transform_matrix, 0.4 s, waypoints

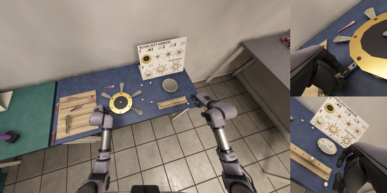R 470 -351 134, 13 3 -99, 96 25 14, 4, tips 15 33 108, 22 60 110, 5 43 74, -11 40 66, -27 38 60. L 426 330 12, -1 2 -100, -87 -49 0, 17, tips 16 -30 124, 22 -61 125, 5 -63 125, -12 -43 56, -28 -40 50. Base. Head 0 66. Camera 220 0 786, 41 0 -91, 0 -100 0
right matrix: -0.253 0.958 0.131 0.470 0.967 0.251 0.033 -0.351 -0.001 0.135 -0.991 0.134; gripper: 0.004; thumb: 0.015 0.033 0.108; index: 0.022 0.060 0.110; middle: 0.005 0.043 0.074; ring: -0.011 0.040 0.066; little: -0.027 0.038 0.060
left matrix: 0.488 -0.873 -0.007 0.426 -0.873 -0.488 0.021 0.330 -0.022 -0.004 -1.000 0.012; gripper: 0.017; thumb: 0.016 -0.030 0.124; index: 0.022 -0.061 0.125; middle: 0.005 -0.063 0.125; ring: -0.012 -0.043 0.056; little: -0.028 -0.040 0.050
base: 0.000 0.000 0.000
head: 0.001 1.150

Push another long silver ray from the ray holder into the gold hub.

right matrix: -0.254 0.958 0.131 0.470 0.967 0.251 0.034 -0.351 -0.001 0.135 -0.991 0.134; index: 0.022 0.061 0.110; middle: 0.005 0.043 0.075; ring: -0.011 0.040 0.067; little: -0.027 0.037 0.059
left matrix: 0.488 -0.873 -0.008 0.432 -0.873 -0.488 0.022 0.321 -0.023 -0.004 -1.000 0.012; gripper: 0.003; thumb: 0.016 -0.038 0.122; index: 0.022 -0.057 0.124; middle: 0.005 -0.058 0.123
